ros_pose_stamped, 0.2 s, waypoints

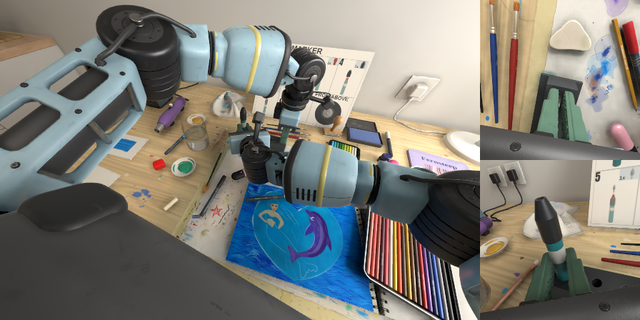R 613 211 61, 79 55 -25, 58 -82 2, 16. L 632 74 52, 1 -1 -100, -99 -11 -1, 6. Base. Head 26 51. Camera 225 34 409, 57 28 -77, 44 -90 0
right_pose: {position: {x: 0.6135, y: 0.2107, z: 0.0613}, orientation: {x: -0.752, y: -0.247, z: -0.585, w: 0.177}}
right_gripper: {position: 0.0165}
left_pose: {position: {x: 0.6316, y: 0.0740, z: 0.0522}, orientation: {x: -0.745, y: 0.667, z: -0.004, w: 0.000}}
left_gripper: {position: 0.0065}
base: {forward: 0.0000, left: 0.0000, turn_left: 0.000}
head: {pan: 0.455, tilt: 0.885}

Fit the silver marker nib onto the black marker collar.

right_pose: {position: {x: 0.6134, y: 0.2105, z: 0.0613}, orientation: {x: -0.752, y: -0.247, z: -0.585, w: 0.177}}
right_gripper: {position: 0.0000}
left_pose: {position: {x: 0.6316, y: 0.0740, z: 0.0632}, orientation: {x: -0.745, y: 0.667, z: -0.004, w: 0.000}}
left_gripper: {position: 0.0000}
base: {forward: 0.0000, left: -0.0001, turn_left: 0.000}
head: {pan: 0.453, tilt: 0.884}
